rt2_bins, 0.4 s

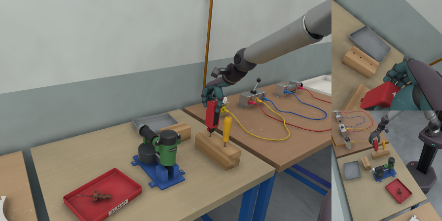R 554 -334 1057, 0 2 -100, 91 -42 0, 48, tips 15 17 124, 21 79 125, 4 81 125, -12 82 122, -27 84 109. Camera 234 522 1455, 48 -77 -42, -84 -53 2

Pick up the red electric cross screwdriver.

0 128 128 120 128 128 128 109 128 119 129 128 133 128 128 131 128 128 128 128 128 128 128
